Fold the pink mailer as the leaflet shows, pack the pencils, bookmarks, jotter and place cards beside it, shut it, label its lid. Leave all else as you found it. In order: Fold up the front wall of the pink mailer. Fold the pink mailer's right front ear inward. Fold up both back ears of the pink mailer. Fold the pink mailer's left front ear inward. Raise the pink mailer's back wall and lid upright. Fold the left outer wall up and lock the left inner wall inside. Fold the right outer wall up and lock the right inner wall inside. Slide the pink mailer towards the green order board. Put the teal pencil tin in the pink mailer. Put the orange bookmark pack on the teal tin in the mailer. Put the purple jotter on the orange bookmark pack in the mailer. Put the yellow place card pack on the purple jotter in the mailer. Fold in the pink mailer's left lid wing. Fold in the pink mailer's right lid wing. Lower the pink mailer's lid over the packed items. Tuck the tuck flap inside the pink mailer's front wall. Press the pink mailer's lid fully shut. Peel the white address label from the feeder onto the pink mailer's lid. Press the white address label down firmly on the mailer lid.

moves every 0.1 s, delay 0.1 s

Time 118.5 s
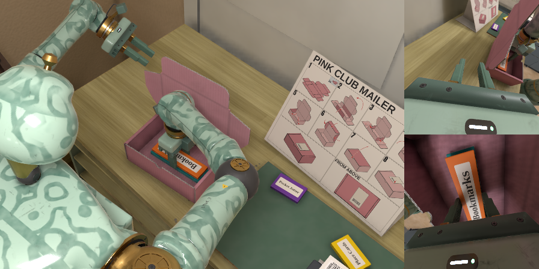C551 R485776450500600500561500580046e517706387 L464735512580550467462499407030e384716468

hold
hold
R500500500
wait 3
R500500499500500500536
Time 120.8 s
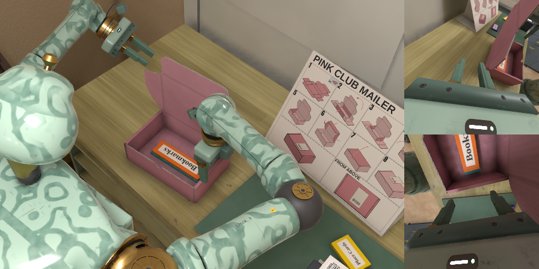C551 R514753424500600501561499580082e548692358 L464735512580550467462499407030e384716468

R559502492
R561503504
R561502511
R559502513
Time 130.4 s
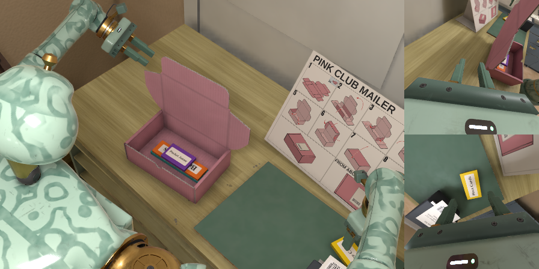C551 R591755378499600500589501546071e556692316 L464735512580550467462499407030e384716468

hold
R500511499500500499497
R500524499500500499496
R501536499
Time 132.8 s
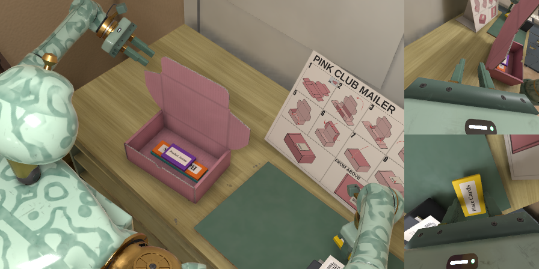C551 R592763378501600500589499546052e556693316 L464735512580550467462499407030e384716468

R474469513500496501500
R458484522499494500500
R445495529499492500500
R440499532500491501500
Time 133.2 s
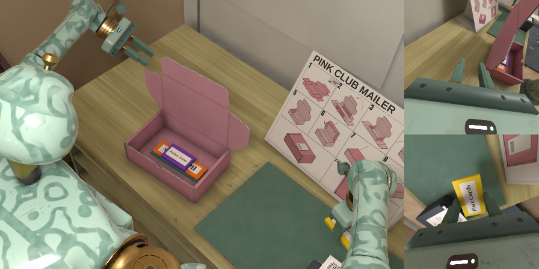C551 R578752385501600500585499552052e556691318 L464735512580550467462499407030e384716468

R440500532500491501500
R440500531500491501500e500499529
R440500531500491500500
R440500531500491500500
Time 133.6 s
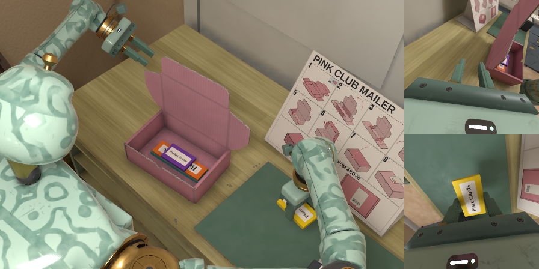C551 R551752400501600500577499563052e556691331 L464735512580550467462499407030e384717468

R440500532500491501500
R441500533500492501500
R443500534500493500500
R446500537501494500500
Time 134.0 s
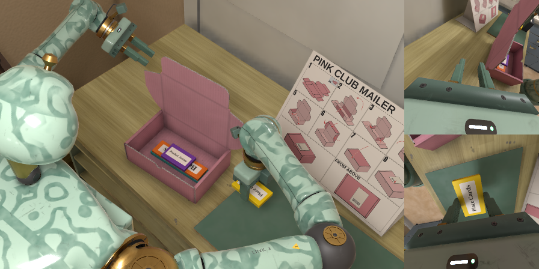C551 R525753414501600499569500573052e551691351 L464735512580550467462499407030e384716468

R447501541501495501500
R449502544501496501500
R451502545501497500500
R452502545501498500500
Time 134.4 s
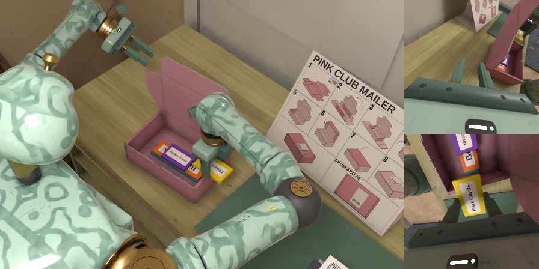C551 R503754433500600499563500578052e537692375 L464735512580550467462499407030e384717468

R455504543501498500500
R468514530501498500500
R482525517
R494531507
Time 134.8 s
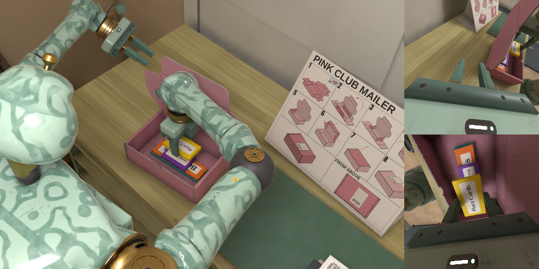C551 R486758449501600499561500579052e521696388 L464735512580550467462499407030e384717468

R500532502
R502526500
R501519499
R500509499
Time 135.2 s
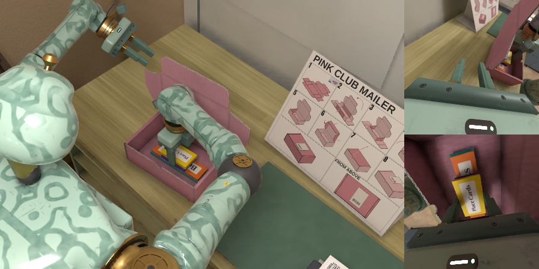C551 R485770450501600500561500579052e518703388 L464735512580550467462499407030e384716468

R501505499500500500508
hold
hold
hold
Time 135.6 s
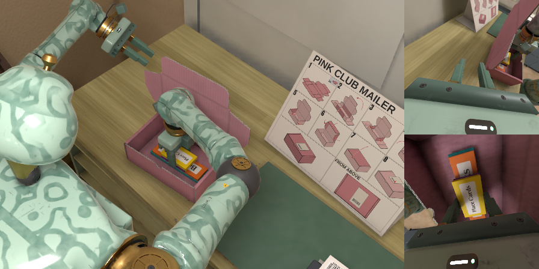C551 R485771450501600500561499579052e518704387 L464735512580550467462499407030e384716468

hold
R500500500500500500500
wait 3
R500499500
hold
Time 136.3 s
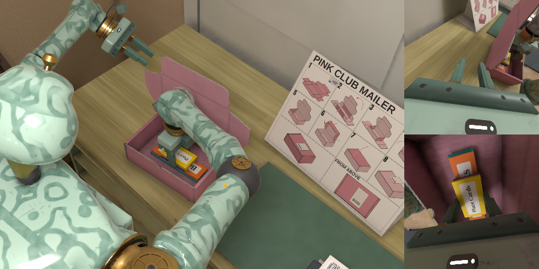C551 R485771450501600500561499579052e518704388 L464735512580550467462499407030e384717468

hold
R500500499
hold
R500500499500500500517
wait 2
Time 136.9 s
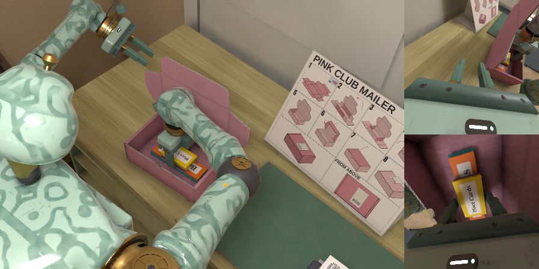C551 R485771450501600500561499579069e518704388 L464735512580550467462499407030e384716468

hold
R499494498
R498484496
R496473493
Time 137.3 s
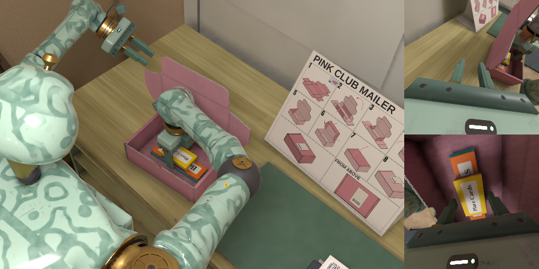C551 R485768449501600501561499579069e519702387 L464735512580550467462499407030e384717468

R494466489499500500500
R497469479
R502483466
R505496457
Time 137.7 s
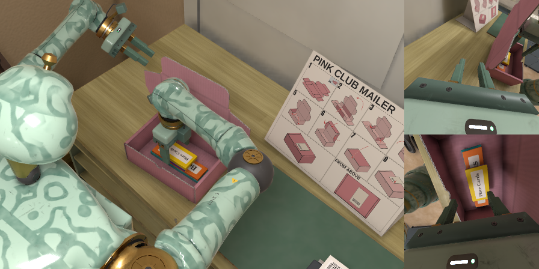C551 R483757440501600500561499579069e527694384 L464735512580550467462499407030e384716468

R506502455
R505509464
R503519478
R501526491
